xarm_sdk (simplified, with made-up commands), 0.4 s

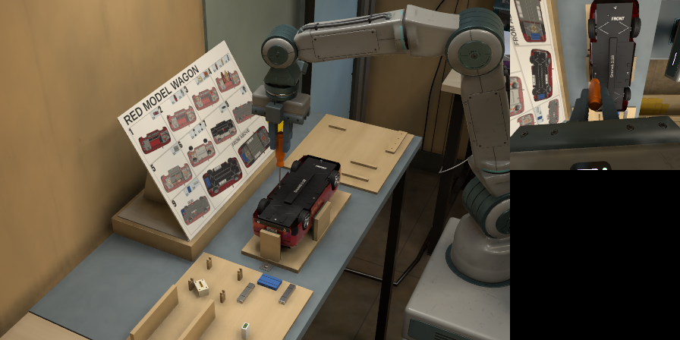R 496 138 216, 2 0 -100, -100 -8 -2, 17. Camera -48 1219 983, 40 -72 -57, -88 -48 -2
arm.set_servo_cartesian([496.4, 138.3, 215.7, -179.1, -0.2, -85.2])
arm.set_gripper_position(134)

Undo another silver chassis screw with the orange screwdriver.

arm.set_servo_cartesian([494.6, 137.4, 214.3, -179.8, -0.5, -28.4])
arm.set_gripper_position(3)
